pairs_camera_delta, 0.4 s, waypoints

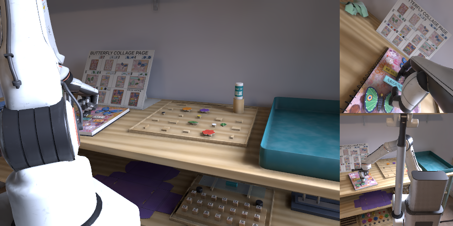R -364 28 1052, 4 95 31, 37 -30 88, 12, tips 25 43 154, 25 88 157, 9 64 89, -14 61 79, -32 59 72. Base. Camera 353, -4 -95 -31

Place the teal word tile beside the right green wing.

position x=+23 y=-20 z=-11 grip=-4 thumb thumb_x=+0 thumb_y=+3 thumb_z=+1 index index_x=+0 index_y=+0 index_z=+0 middle middle_x=-1 middle_y=-2 middle_z=+17 ring ring_x=+0 ring_y=-4 ring_z=+14 little little_x=+2 little_y=-4 little_z=+13
